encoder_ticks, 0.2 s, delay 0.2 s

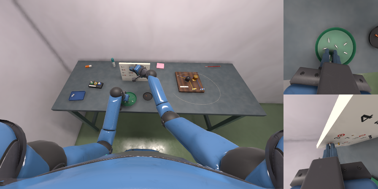R joints -18 33 68 41 -43 27, 740 105 169, 64 68 -36, 0 -47 -89, 4. L joints -8 5 107 2 -91 -5, 533 148 27, 35 -8 -93, -23 -97 0, 14. Torso joints 695. Camera 99 2 759, 55 2 -83, 3 -100 0
1843,2419,2826,2519,1563,2360,4,1962,2108,3260,2071,1014,1990,14,695

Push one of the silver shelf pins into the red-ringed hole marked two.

1843,2419,2826,2519,1563,2360,14,1962,2106,3249,2071,1027,1989,14,695
